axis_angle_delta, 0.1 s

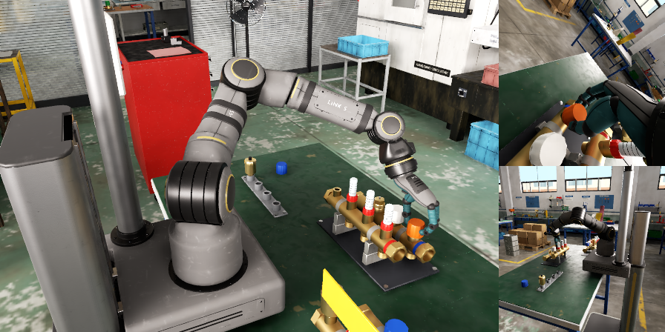R 502 -60 100, 0 2 -100, 16 -99 -2, 27, tips 10 18 104, 20 57 105, 7 57 105. Base. Camera -75 -594 620, 32 83 -46, 93 -37 -4

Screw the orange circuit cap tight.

position: -0.2 0.1 -0.1; rotation: -0.03 0.03 -1.00 26.5; gripper: 1.1; thumb: 0.6 2.7 -0.9; index: -0.2 -1.4 -0.4; middle: -0.2 -1.5 -0.6
base: 0.0 0.0 0.0
